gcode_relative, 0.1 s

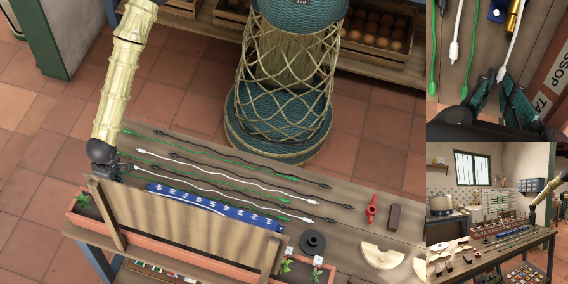R 881 -522 821, 0 -3 -100, 99 -15 0, 20. Base. Camera 1556 -59 2308, -51 -10 -85, -18 98 0

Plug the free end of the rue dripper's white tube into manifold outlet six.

G91 G1 X0.2 Y-0.5 Z0.2 A0.0 B0.0 C0.0 S25.9
